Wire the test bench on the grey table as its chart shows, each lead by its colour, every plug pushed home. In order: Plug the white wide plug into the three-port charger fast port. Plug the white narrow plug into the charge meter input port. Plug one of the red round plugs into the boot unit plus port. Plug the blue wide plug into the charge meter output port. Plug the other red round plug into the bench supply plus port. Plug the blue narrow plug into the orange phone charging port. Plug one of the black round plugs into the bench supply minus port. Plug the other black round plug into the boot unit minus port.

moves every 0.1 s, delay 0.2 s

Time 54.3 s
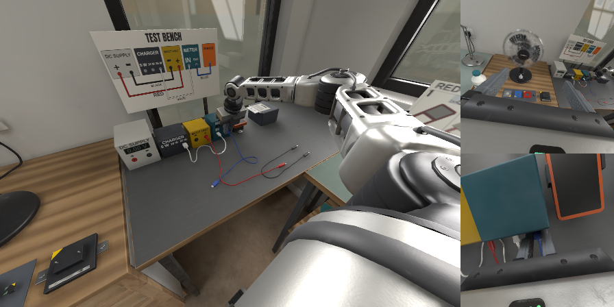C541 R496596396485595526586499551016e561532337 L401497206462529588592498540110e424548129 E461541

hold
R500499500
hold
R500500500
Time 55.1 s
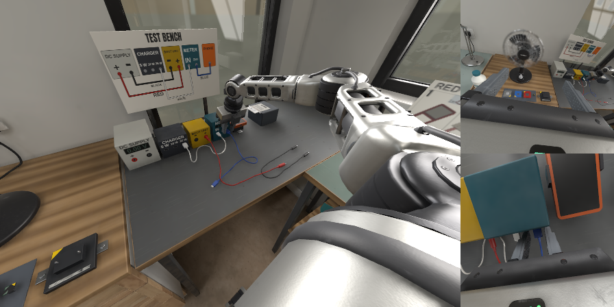C541 R497593395485595526586500551029e562532337 L401498206462529588592498540110e424548129 E461541

R515481484500512500500e519491493
R521493480500521500500e521495492
R527500475500526500500
R531501471500529501500
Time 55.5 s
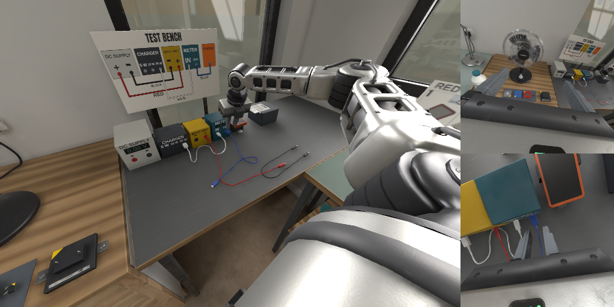C541 R503586388490595529593499536023e569528334 L401497206462529588592498540110e424548129 E461541

R533502469500530501500
R533502469499530500500
R532502469499530500500
R532502468500530500500
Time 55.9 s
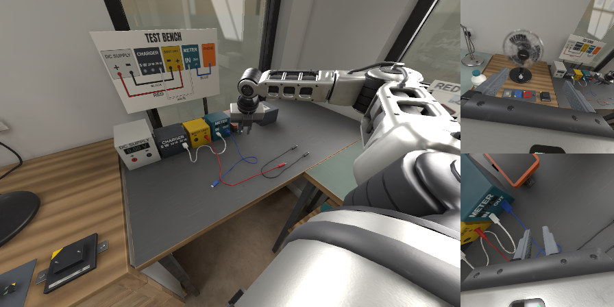C541 R516586376502595531600500493023e581529328 L401497206463529588592498540110e424548129 E461541

R533502468500530500500
R533502468499530500500
R533502468499531499500
R531503469499531499500
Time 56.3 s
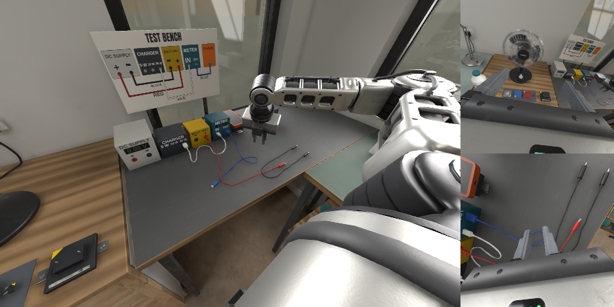C541 R530587362514595528587501451023e590531322 L401497206462529588592498540110e424548129 E461541

R528507474500530500500
R524513481500528500500
R517518490499521500500
R510520497499514500500
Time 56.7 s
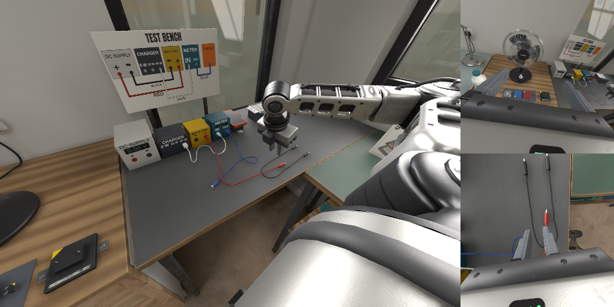C541 R542590351525595519558501419023e596533316 L401497206462529588592498540110e424548129 E461541

R506515501500507499500
R503508501
R501503500500500500500
R500501500
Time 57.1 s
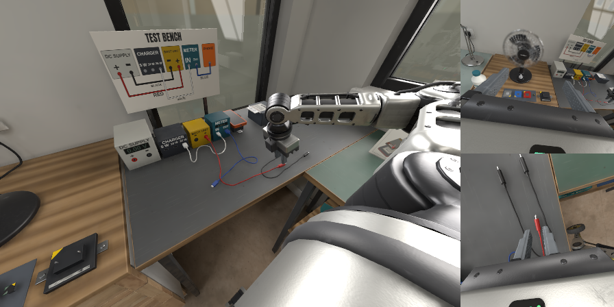C541 R546596350528595515547500412023e596533315 L401497206462529588592498540110e424548129 E461541

hold
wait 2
R500502501500500500496
R501504501
R502509502
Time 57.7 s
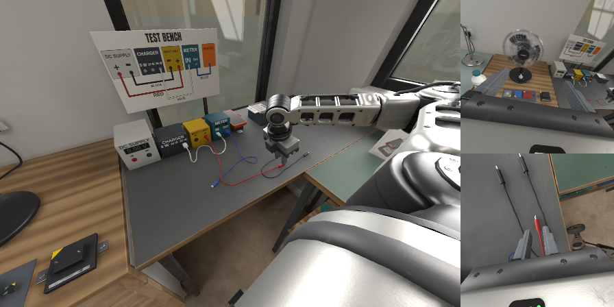C541 R546597350528595515547500412022e596533315 L401497206462529588592498540110e424548129 E461541

R504513502
R504516502
R504515503
R503511502
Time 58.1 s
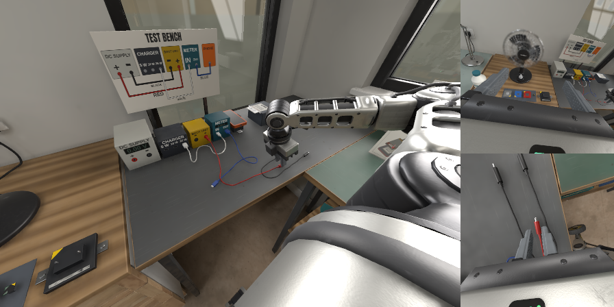C541 R547602351528595515547500412019e596533315 L401497206462529588592498540110e424548129 E461541

R501506501
hold
hold
R500500500500500500481
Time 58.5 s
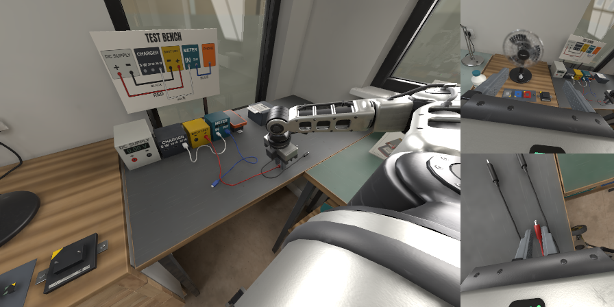C541 R548605352528595515547500412019e596534316 L401497206462529588592498540110e424548129 E461541

hold
hold
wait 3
R500494500
R499485500500499500500
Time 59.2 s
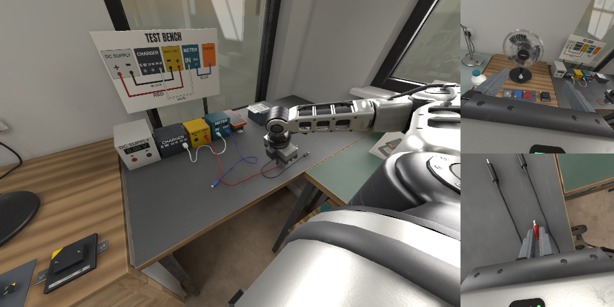C541 R548605352528595515547500412010e596534316 L401497206462529588592498540110e424548129 E461541

R492474499500496500500
R481468498500492500500
R464473496500486500500
R450483494500482500500e471492527 Le500499500
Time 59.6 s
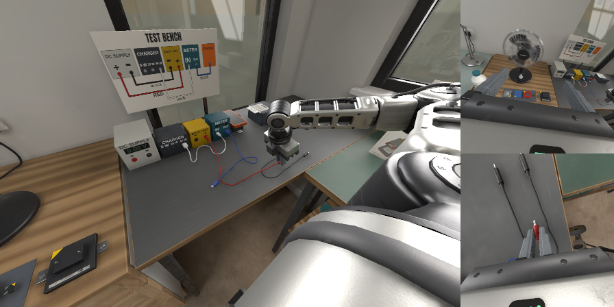C541 R545597352527595516550500414010e596533316 L401497206462529588592498540110e424548129 E461541

R442492493499480500500
R439496494500479500500
R438501492500479500500
R438501492500479501500
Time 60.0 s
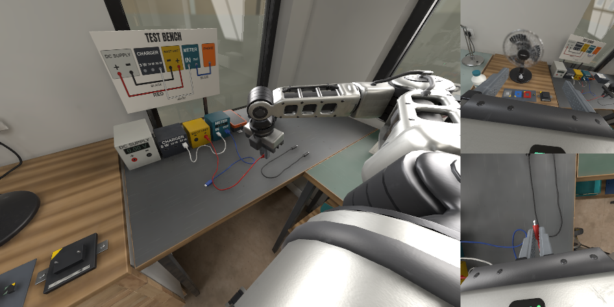C541 R524590349522595522572500430010e580529329 L401497206462529588592498540110e424547129 E461541

R438500492499478501500
R438500492499479501500e448493515
R438501492500479500500
R438500492500479501500
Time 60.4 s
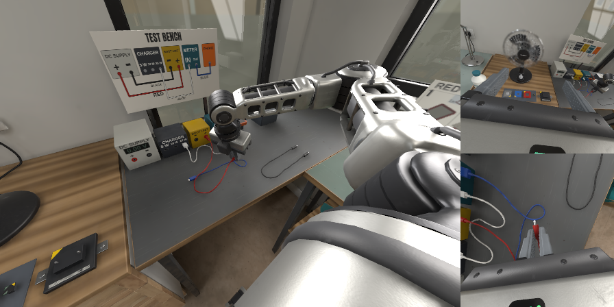C541 R497590346514595527590500456010e558527338 L401497206462529588592498540110e424548129 E461541

R438500492500479501500
R438500492500479501500
R438500492500478501500e450498495
R438500492500478501500
